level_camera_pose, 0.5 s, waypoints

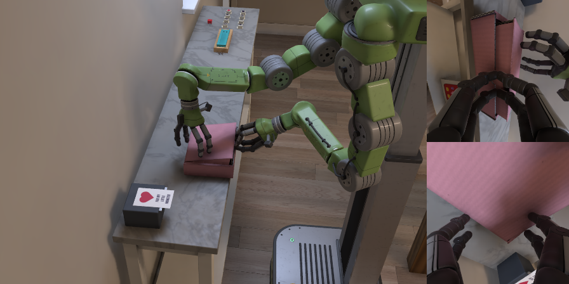R -72 1080 1281, 5 98 -21, 67 -19 -72, 101, tips 18 -57 147, 18 60 146, -18 58 147, -18 -58 147. L 85 1086 1307, -84 54 8, -54 -84 6, 0, tips 18 3 145, 18 -6 147, -18 -5 146, -18 3 145. Base. Camera 1154, 0 64 77, 100 0 0
R482770570505598479567481428101t500500500i500500500m500500500r500500500 L521771577416554508446416506000t500500500i500500500m500500500r500500500 B500500500

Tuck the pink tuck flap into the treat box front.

R482772570502598482566485426086t502504501i500496502r500499499 L521771577417555508446416505000t500470479i500544463m500543464r500462469
